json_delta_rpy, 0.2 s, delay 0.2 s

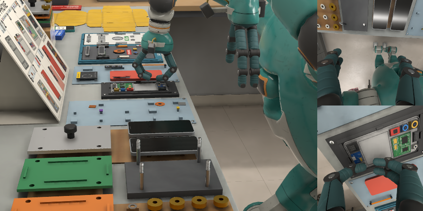R 418 -228 15, 10 -3 -99, 96 -27 10, 13, tips 0 -16 131, 12 14 130, -12 14 131. L 293 228 200, 0 0 -100, 0 -100 0, 126, tips 0 75 145, 12 -74 147, -12 -74 147. Base. Camera 561 1205 526, -10 -92 -38, -99 11 1

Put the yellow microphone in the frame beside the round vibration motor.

{"right": {"position": {"x": -10.8, "y": 37.8, "z": 1.5}, "rotation": {"roll": 0.5, "pitch": 1.3, "yaw": 0.4}, "grip": 0.10}}
